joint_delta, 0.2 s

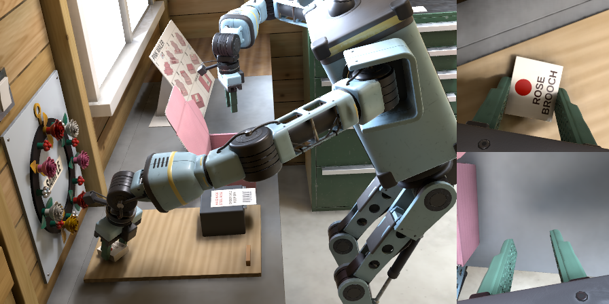R joints 120 51 -102 120 89 -81 50, 427 -217 121, 0 0 -100, 33 -94 0, 40. L joints 103 37 -95 42 105 -56 -34, 702 388 30, 32 -21 -93, -55 -83 0, 49. Torso joints 425. Base. Camera 297 1536 920, 8 -87 -48, -100 -4 -8

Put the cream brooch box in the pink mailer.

R501500500501500500500500 L538522490542494477529490 B500500500
